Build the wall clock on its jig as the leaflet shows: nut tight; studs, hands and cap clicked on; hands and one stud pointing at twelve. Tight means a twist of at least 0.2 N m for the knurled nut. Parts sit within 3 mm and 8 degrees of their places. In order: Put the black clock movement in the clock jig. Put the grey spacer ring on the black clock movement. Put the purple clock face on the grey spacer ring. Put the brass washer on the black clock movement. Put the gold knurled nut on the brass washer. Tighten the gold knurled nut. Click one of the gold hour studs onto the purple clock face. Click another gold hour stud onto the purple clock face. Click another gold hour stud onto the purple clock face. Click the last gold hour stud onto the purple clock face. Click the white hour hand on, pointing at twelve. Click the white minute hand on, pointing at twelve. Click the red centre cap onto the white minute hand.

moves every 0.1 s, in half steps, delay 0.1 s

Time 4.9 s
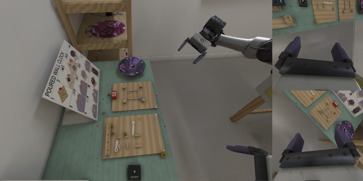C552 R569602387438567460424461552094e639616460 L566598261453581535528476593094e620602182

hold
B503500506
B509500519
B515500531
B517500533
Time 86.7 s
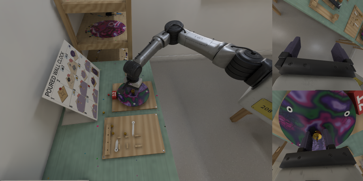C552 R499655372500600500407500537036e557590426 L601598204442581502470476592094e690603171

R500500500500388500500
R500500500500384500500
R500500500500382500500e500506500 Le502500501
R498500499500384500500
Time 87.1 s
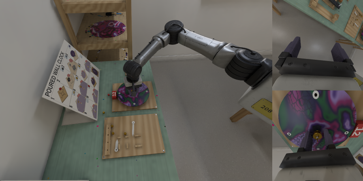C552 R500656372500600500411500455036e557590426 L601598204442581502470476592094e690603171

R498500499500384500500
R502502501500384500500
R503500499500384500500
R500500500500382500500
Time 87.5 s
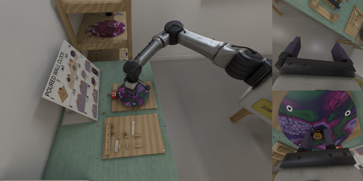C552 R499656372500600500478500403036e557590426 L601598204442581502470476592094e690603171

R498500499500382500500
R500500500500384500500
R500500500500384500500
R500500500500384500500
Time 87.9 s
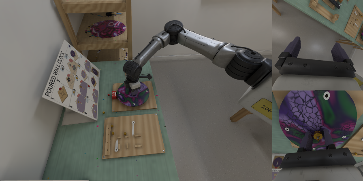C552 R499656372500600500562500421036e557589426 L601598204442581502470476592094e690603171

R500500500500384500500e502506501 Le502500501
R500500500500384500500
R500498500500384500500
R502500501500384500500
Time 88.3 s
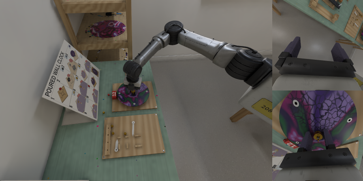C552 R499655372500600500600500498036e557590426 L601598204442581502470476592094e690603171

R500500500500384500500
R500500500500384500500
R500500500500384500500
R500500500500384500500
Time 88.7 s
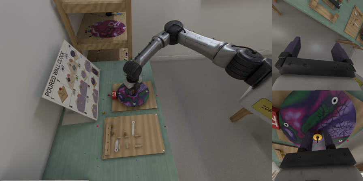C552 R499655372500600500565500576036e557589426 L601598204442581502470476592094e690603171

R500500500500384500500
R500500500500382500500e502506501 Le499500502
R500500500500382500500
R498498499500392500464
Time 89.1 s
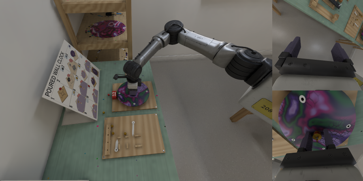C552 R499655372500600500482500598036e557590426 L601598204442581502470476592094e690603171

R500502500500434500500
hold
R502500501500496500500
hold
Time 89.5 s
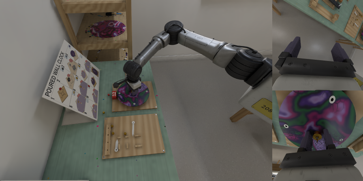C552 R499656372500600500444500583029e557590426 L601598204442581502470476592094e690603171

R499500502
hold
hold
R499500502500546500500
R499500502500590500500
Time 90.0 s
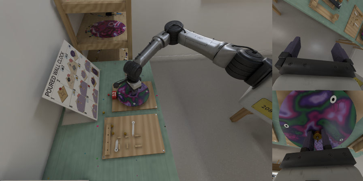C552 R500656372500600500447500585024e557590426 L601598204442581502470476592094e690603171

R499500502500604500500
R499500502500606500500
R499500502500606500500
R499500502500606500500
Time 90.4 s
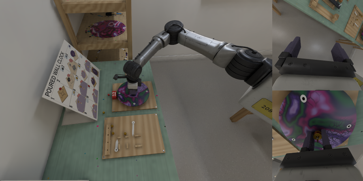C552 R500656372500600500524500597024e557589426 L601598204442581502470476592094e690603171

R499500502500606500500
R499500502502606501500e503504499
R499500502502606501500
R499500502500604500500
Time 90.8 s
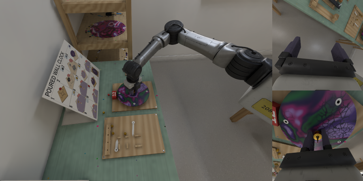C552 R500656372500600500586499551024e557590426 L601598204442581502470476592094e690603171

R499500502500604500500
R499500502502606501500
R499500502502606501500
R499500502500606500500
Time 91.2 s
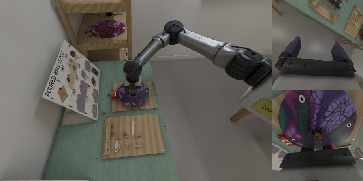C552 R500656372501600500596499473024e557589426 L601598204442581502470476592094e690603171

R499500502499606502500
R499500502502604501500e502506501 Le502500501
R499500502502604501500
R499500502500606500500
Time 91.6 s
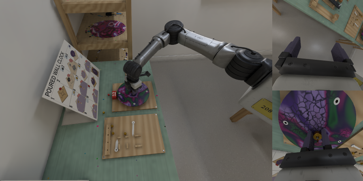C552 R500656372501600500548500412024e557590426 L601598204442581502470476592094e690603171

R499500502500606500500
R499500502502598501512
R499500502502560501500
R499500502500522500500
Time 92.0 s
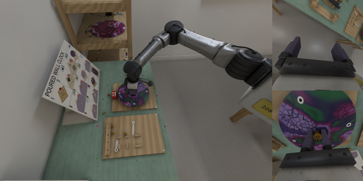C552 R500656372500600500477500403026e557590426 L601598204442581502470476592094e690603171

hold
R500500500500492500500
R498500499500456500500
R500500500500418500500
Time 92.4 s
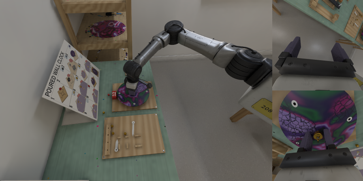C552 R500656372500600500479500402036e557590426 L601598204442581502470476592094e690603171

R500500500500400500500
R500500500500404500464
R500500500500442500500
R500500500500480500500
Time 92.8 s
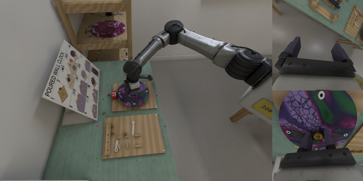C552 R499656372500600500545500411036e557589426 L601598204442581502470476592094e690603171

hold
hold
hold
hold
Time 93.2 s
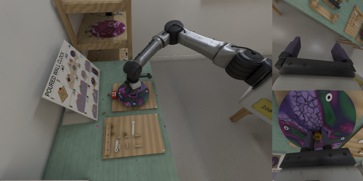C552 R500656372501600500549499413024e557589426 L601598204442581502470476592094e690603171

R499500502
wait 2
R499500502502520501504
R499500502502542501500
R499500502500560500500
R499500502500570500500
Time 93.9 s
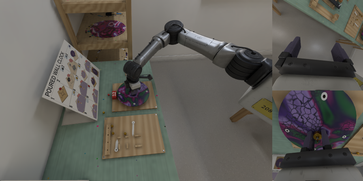C552 R500656372500600500530500404023e557589426 L601598204442581502470476592094e690603171

R499500502500576500500
R499500502500578500500
R499500502500578500500
R498500503500572500500
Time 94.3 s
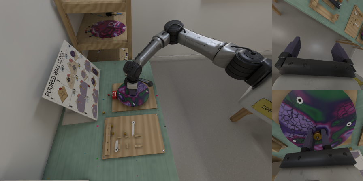C552 R500656371500600500474500403024e557589426 L601598204442581502470476592094e690603171

R498500503500546500500
R499500502502518501500
hold
R499500502500502500500
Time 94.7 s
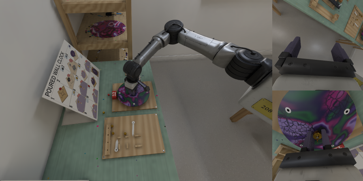C552 R499656372500600500449500414024e557589426 L601598204442581502470476592094e690603171

R499500502500508500500
R501500503500534500500
R502500501500558500500
R500500500500544500504
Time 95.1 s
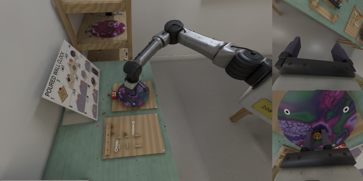C552 R499656372500600500436500424025e557589426 L601598204442581502470476592094e690603171

R500500500
R500500500500504500500
hold
hold
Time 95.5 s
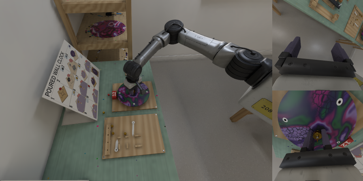C552 R499656372500600500426500433025e557589426 L601598204442581502470476592094e690603171

hold
hold
R500500500500528500500
R500500500500558500500
R500500500500568500500
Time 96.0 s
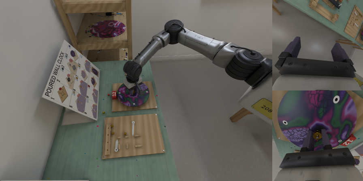C552 R500656372500600500413500451024e557589426 L601598204442581502470476592094e690603171

R500500500500568500500
R498500499500570500504
R498500499500566500504
R497500498499542502500
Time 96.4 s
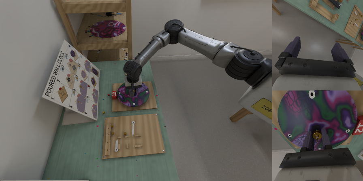C552 R500656372500600500400500499025e557589426 L601598204442581502470476592094e690603171

R497500498499516502514
hold
hold
hold
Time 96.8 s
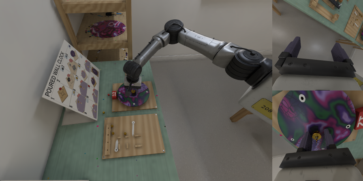C552 R499656372500600500400500506039e557589426 L601598204442581502470476592094e690603171

R502500501
hold
hold
R500482500
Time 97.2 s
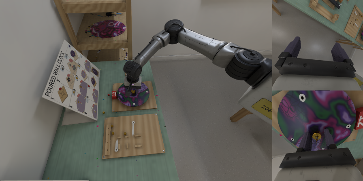C552 R499656372500600500400500506039e557588426 L601598204442581502470476592094e690603171

R498466499
R490456494
R480456486500500500483
R463468473498502499500
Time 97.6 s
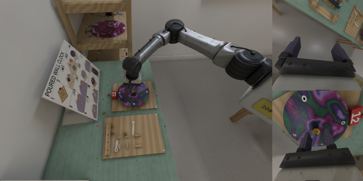C552 R497647370500600500400500506039e557588426 L601598204442581502470476592094e690603171

R444486462496506500500
R425504450495508501500
R413520443495508501500
R407526437495506501500
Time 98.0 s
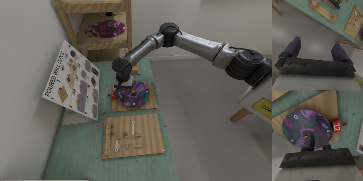C552 R482647360500600496401500511022e545589413 L601598204442581502470476592094e690603171

R407528437496506502500
R414528441496508502500e440510406
R422526446496508502500
R437518457496506502500
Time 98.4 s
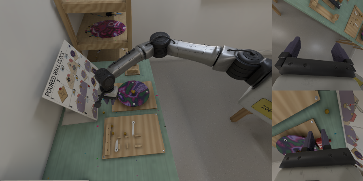C552 R463653347499600493401500516022e532592393 L601598204442581502470476592094e690603171

R456514472
R476508486
R493504496499500502500
hold
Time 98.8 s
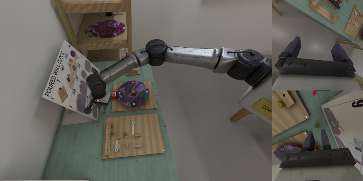C552 R457655343499600491402500517022e529594385 L601598204442581502470476592094e690603171

hold
R499512502
R499524502
R502536501
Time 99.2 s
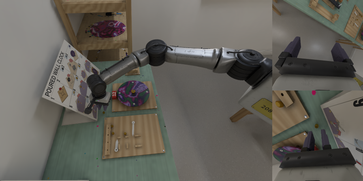C552 R457657343499600491402500517022e529595385 L601598204442581502470476592094e690603171

R502540501
R500532500
R500520500502500501500
hold
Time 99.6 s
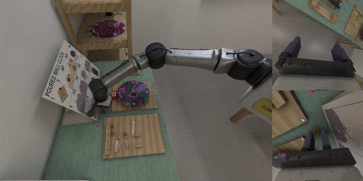C552 R458664343498600492402500517022e529598383 L601598204442581502470476592094e690603171

R500502500
hold
R500500500500500500477
hold
hold
